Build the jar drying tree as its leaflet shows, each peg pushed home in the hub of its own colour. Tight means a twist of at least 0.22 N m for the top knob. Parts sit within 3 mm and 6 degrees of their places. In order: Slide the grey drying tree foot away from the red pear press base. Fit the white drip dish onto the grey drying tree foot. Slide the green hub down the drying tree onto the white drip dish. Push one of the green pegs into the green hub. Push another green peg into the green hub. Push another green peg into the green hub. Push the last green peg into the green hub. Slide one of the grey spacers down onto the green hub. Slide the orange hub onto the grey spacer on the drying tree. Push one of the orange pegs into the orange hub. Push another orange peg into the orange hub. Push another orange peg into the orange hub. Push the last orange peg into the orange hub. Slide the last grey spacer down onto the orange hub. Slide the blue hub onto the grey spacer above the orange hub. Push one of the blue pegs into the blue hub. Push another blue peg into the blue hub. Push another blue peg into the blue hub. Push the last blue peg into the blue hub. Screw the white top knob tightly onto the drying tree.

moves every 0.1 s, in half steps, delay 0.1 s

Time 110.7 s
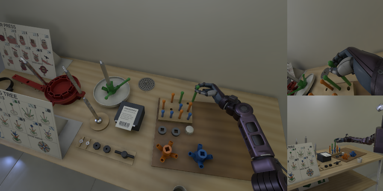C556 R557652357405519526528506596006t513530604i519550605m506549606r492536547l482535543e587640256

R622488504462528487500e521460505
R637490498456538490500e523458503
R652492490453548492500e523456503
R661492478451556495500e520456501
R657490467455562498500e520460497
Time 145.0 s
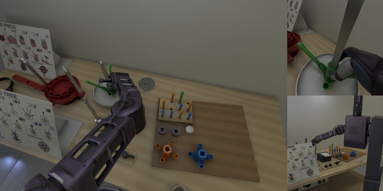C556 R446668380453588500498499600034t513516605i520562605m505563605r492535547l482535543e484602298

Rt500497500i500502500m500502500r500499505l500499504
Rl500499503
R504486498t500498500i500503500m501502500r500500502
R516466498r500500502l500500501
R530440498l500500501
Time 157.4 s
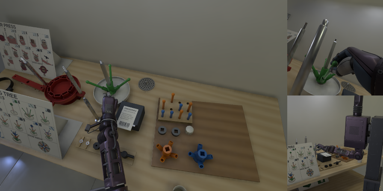C556 R448655350472558577523427564004t513531605i520548605m506548606r491536547l482535543e471649237

R497508508
R497506508
R499508506
R499508506
R499508508
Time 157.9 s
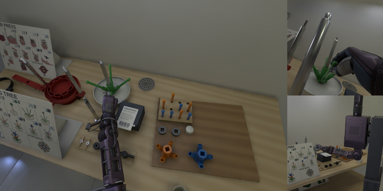C556 R448657353472558577523427564004t513531605i520548605m506548606r491536547l482535543e469650239

R497508508
R499508508500498500500
R499508508
R499506508
R499508508
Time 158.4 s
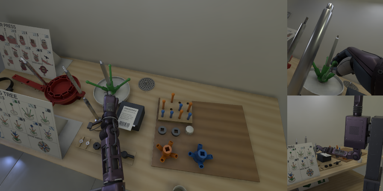C556 R448659355471558576522427564004t513531605i520548605m506548606r491536547l482535543e468650241

R497508508
R497508506
R499508506
R498498500
R498498500
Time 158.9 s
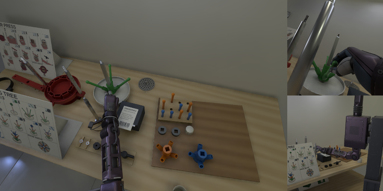C556 R448661356471557577522426564004t513531605i520548605m506548606r491536547l482535543e466650243

hold
hold
Rt500512496i499494498
hold
E493501
E471506
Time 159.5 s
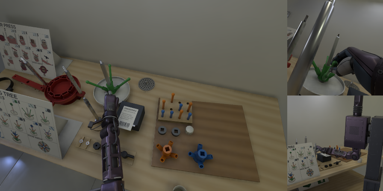C556 R448661356471558576522427564004t513531605i520548605m506548606r491536547l482535543e467650243

E442513
E421518
E421519
E444513
hold
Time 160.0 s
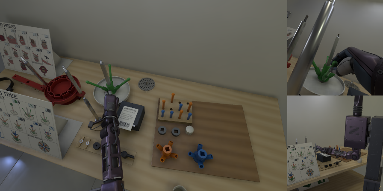C556 R448661356471558576522427564004t513531605i520548605m506548606r491536547l482535543e467650242

hold
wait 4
Rt500509497i499496498m499494497
Rt500504499i500498499m500498499
Rt500499500i500501500m500501500
Rt500497500i500503500m500503500
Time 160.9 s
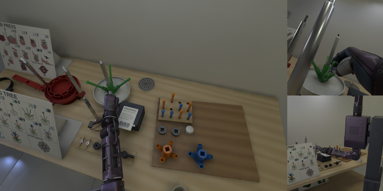C556 R448661356471558576522427564005t513531605i521549605m505548606r491536547l482535543e467650242

Rt500495500i500505500m500505500
Rt500494500i500506500m500507500r500500501l500500502
Ri500504500m500505500r500498505l500499503
Rt500498500m500502500r500499504l501498505
R498498497t500496500i499503500m500503500r501497504l500499503
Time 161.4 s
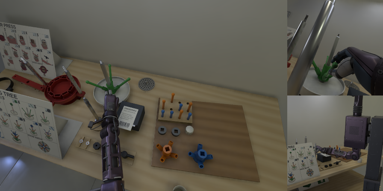C556 R448661356471558576522427564019t513524605i521555605m505555606r491535550l481534545e467650243

R500484484t500495500i499505501m500505500r500499504
R505470468t500496500i500503501m500503500r500499504l500500501
R527458453493504504500t500486500i500514500m500514500r500501503l500500501
R551454444485508511500t500486500i500514500m500514500r500500501
R572460448479512516500r500500501l501500501
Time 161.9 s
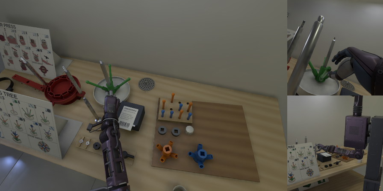C556 R452654349471560575525429566037t513515605i520565606m505565606r492534555l481533548e473648238

R583470456476514518500l501499502
R589476462474516519500
R590478464471516518500
R593476462471516518500e590422477
R590476461472516520500e583414477
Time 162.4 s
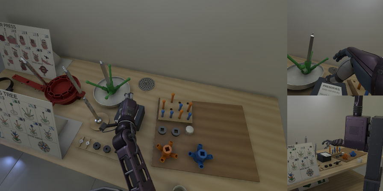C556 R474647338469571564544451575054t513506605i520573606m505573606r492533556l482533550e497635229

R590482461472516520500
R590492464473516517500
R583520468475516516500
R573552471478514514500
R564576476482512512500
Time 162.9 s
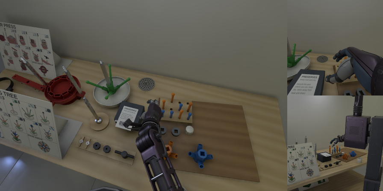C556 R496648327464579551561478576054t513506605i520573606m505573606r492533556l482533550e514615223

R558584477484510511500
R555586479484510511500
R552584478483510510500e511484516
R540566482486508508500
R529546486490506506500
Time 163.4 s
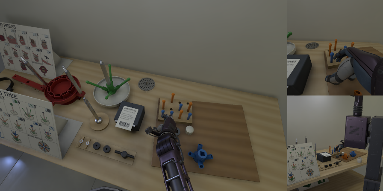C556 R511669321460581542569496573054t513506605i520573606m505573606r492533556l482533550e516612222

R515524494
hold
hold
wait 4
R496500500
hold
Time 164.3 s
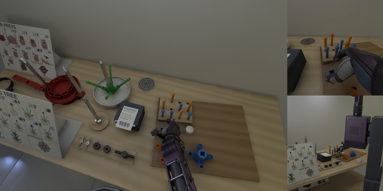C556 R514674320459582540570500571054t513506605i520573606m505573606r492533556l482533550e517610224

hold
hold
R496522500
R494544501
R496550500
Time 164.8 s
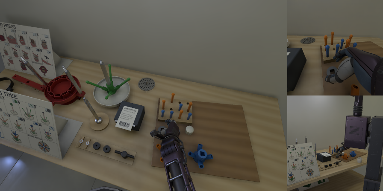C556 R513677320459582540570500571054t513506605i520573606m505573606r492533556l482533550e516612225

R498542501
R497524499
R497510499
hold
Rt500506500i500497500m500494500
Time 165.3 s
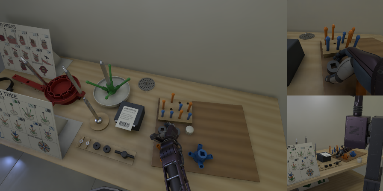C556 R513684320459582540570500571054t513506605i520573606m506573606r492533556l482533550e513617226

Rt500512500i500491500m500488500
Ri500491500m500488500
Rt500511500i500489500m500487500
Rt500501500i500486500m499495500
Rt500503499i500497499m499497499
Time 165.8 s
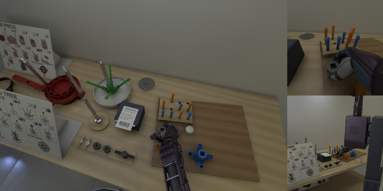C556 R513684320459582541570499571035t513515605i520563606m506563606r492533556l482533550e513617226

Rt501514497i499497498m499494497r500500498l500501498
Rt502524494i499496498m499492497l501500498
Rt502523494i499492498m500491497r500500497
Rt501523494i499490498m500489497l501500498
Ri499489498m500488497r500500497
